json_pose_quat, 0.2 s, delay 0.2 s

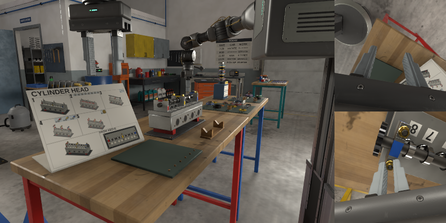R 459 -683 188, 1 0 -100, -31 95 0, 12. L 448 281 335, 0 1 -100, 100 5 0, 48. Base. Camera 196 679 343, 27 -94 -21, -96 -28 0
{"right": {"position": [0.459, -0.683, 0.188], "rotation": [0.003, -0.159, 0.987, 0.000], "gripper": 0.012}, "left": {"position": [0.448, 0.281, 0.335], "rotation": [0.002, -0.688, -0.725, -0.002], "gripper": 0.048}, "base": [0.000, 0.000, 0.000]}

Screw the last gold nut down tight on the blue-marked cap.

{"right": {"rotation": [0.002, 0.288, 0.958, 0.003], "gripper": 0.000}, "left": {"position": [0.447, 0.281, 0.335]}}
